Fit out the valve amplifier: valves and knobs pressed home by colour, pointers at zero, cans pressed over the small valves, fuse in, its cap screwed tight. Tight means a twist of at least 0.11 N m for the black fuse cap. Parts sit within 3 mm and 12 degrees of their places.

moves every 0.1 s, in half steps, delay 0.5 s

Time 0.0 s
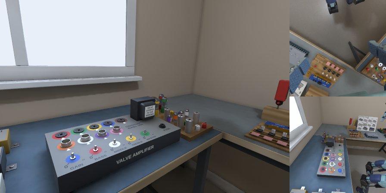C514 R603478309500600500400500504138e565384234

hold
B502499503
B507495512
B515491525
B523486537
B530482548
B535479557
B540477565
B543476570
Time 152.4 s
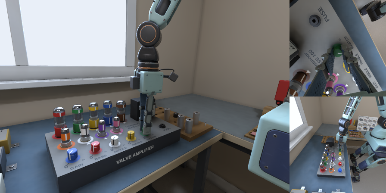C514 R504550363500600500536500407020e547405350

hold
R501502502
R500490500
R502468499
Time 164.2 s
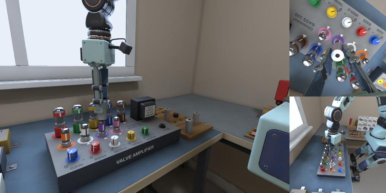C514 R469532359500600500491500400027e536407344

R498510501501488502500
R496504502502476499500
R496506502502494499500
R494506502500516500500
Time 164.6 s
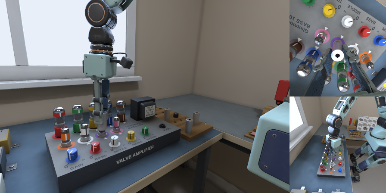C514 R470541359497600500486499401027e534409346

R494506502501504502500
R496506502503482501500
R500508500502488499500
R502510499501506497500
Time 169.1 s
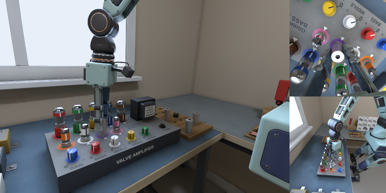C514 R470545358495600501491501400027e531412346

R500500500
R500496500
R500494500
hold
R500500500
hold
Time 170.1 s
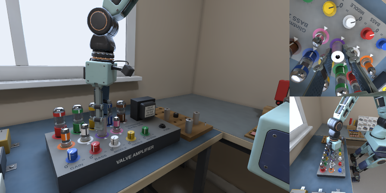C514 R470545358496600501492500400027e532411346

R500440500
R499426498e534470488
R492424492
R474446479498500496500
R457476464499500492500
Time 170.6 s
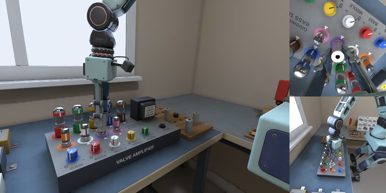C514 R470541358496600501492500400027e533410346

R454506463499500492500
R467522473
R483524485
R493516494500500500500
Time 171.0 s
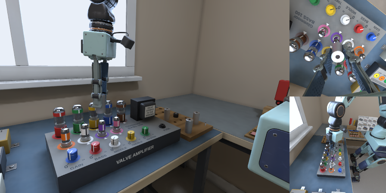C514 R467524356496600501492500400027e539403341

R497508499
hold
hold
hold
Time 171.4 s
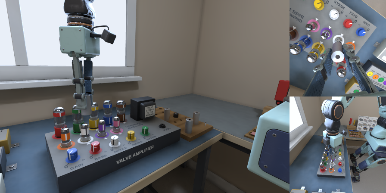C514 R460526351500600500492500400027e532407341

R501518502500500504500
R499536503499500509500
R499542503499502509500
R499540503500504504500
R502540499502508504500
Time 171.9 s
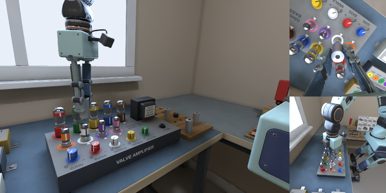C514 R459528350500600500492500400027e531408341

R502540499501508506500
R504532498500506504500
R503520501
R498508501502488499500
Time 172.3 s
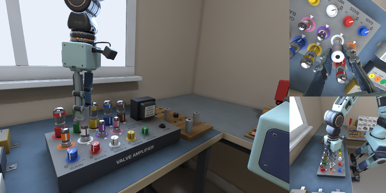C514 R459535351495600500491499400027e530409342

R496504502503478501500
R494504502500496500500
R494502502498516501500
R494500502501504502500
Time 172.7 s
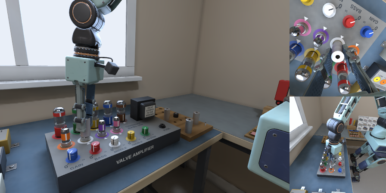C514 R460543351492600500486499401027e528412343

R496500502503482501500
R499502503502488499500
R499502503501506497500
R499502503
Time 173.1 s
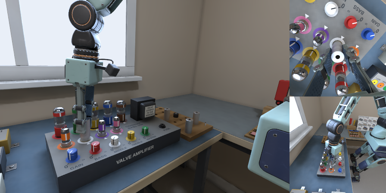C514 R459544351493600500491499400027e527413344

R499502503500504500500
R501500502
hold
hold
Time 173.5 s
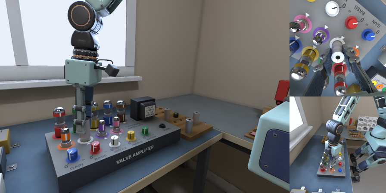C514 R459544351493600500494500400027e527413344

R501508502501500497500
R501516502500500496500
R501520502
R501522502
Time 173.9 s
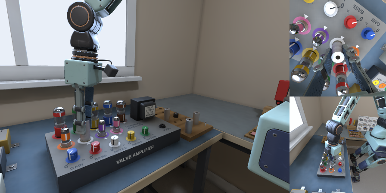C514 R459544351494600500491499400027e526414344

R501526502
R501528502
hold
hold
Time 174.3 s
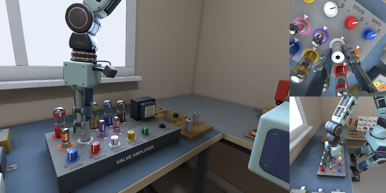C514 R459545351495600500491499400027e525415344

R501512502
R501506502
R501504502
hold
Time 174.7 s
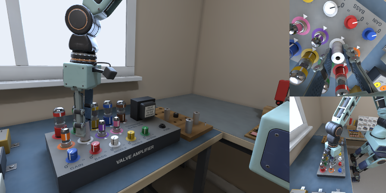C514 R459546350495600500491500400027e525415344

hold
R501500502
R501496502
hold
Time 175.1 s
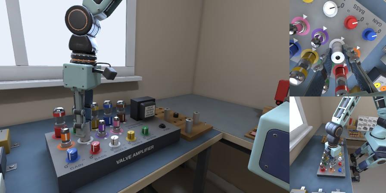C514 R459546350495600500491500400027e525415344

hold
R501494502499500498512
hold
R501496502
hold
R499492498
R500472500
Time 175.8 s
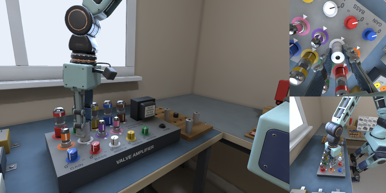C514 R459546350495600500491500400027e525415344

R500444500
R500416500
R507400501e548456486
R516392506e557454485
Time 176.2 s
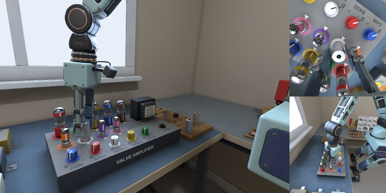C514 R459546351496600500491500400039e525415344

R539412516
R571444529
R597480539
R606508544499498498500
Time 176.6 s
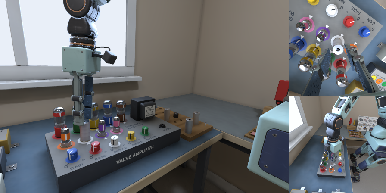C514 R459531351496600500491500400039e533407341

R608526545
R606534544500500496500
R608536545
R608536545
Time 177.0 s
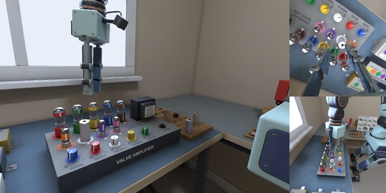C514 R471515355495600500491500400039e548397337

R606534544
R608536545501500497500
R608536545500500496500
R608536543
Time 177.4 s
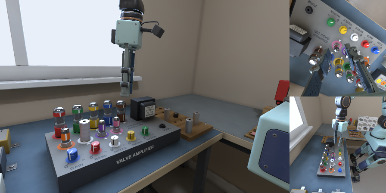C514 R492520364497600500492500400039e556394337

R608536543
R603534543501500497500
R590536538
R568538528
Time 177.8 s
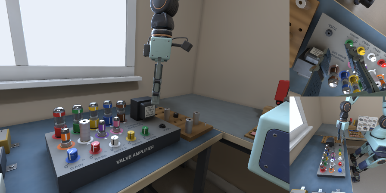C514 R515527373498600500492500400039e565393338

R540532518
R518524507
R503514503
hold
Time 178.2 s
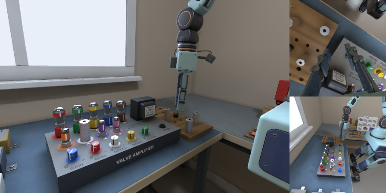C514 R541536384499600500492500400039e574395345

hold
hold
hold
R500522500
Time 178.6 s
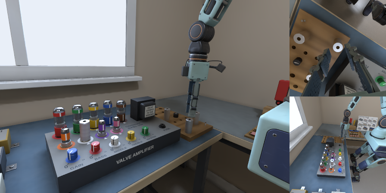C514 R549542387499600500492500400039e576397349

R500542500
R500546500
R500538500
R500526500502502499500
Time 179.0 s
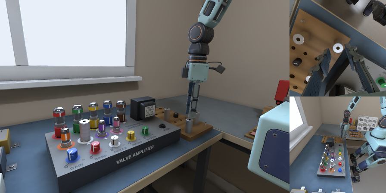C514 R549543387500600500492500400039e575398350

R499514498502502499475
R500506500500500500500
R500502500
hold
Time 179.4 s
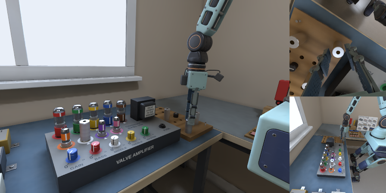C514 R549552387500600500492500400039e572403357

hold
hold
R500498500
R499482498
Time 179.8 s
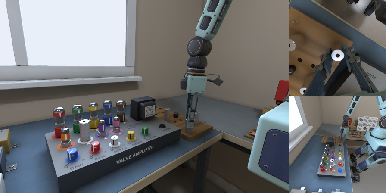C514 R549554387500600500491500400027e571404358

R495460498
R475434493
R453420487
R426424479e493470447
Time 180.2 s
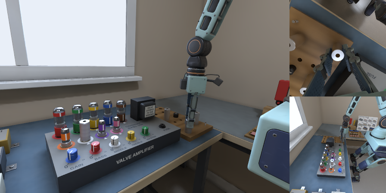C514 R549554387500600500491500400027e571404358

R405438471
R393452467
R386462466
R385466469
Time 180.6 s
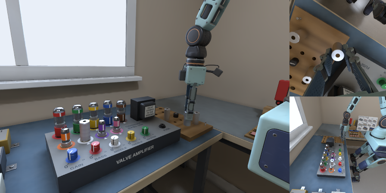C514 R545543385500600500491500400027e572399351

R386466468
R387466465
R390468466
R391478468
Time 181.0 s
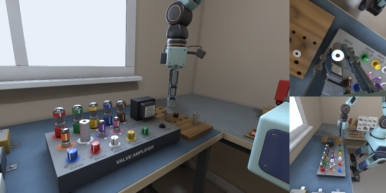C514 R524530380500600500491500400027e568394342

R401492470
R428518478
R458538487
R483538496
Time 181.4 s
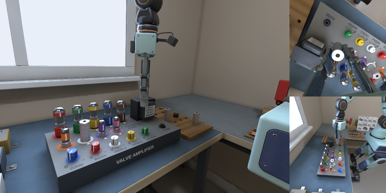C514 R499523373500600500491500400027e558395340

R496522500
R500510500
hold
hold
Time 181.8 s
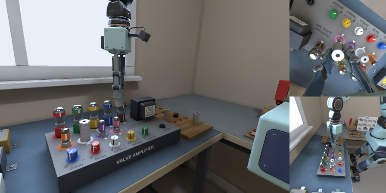C514 R481523367501600500491500400027e547400342

hold
R504512498
R506526498
R504534498498502501500
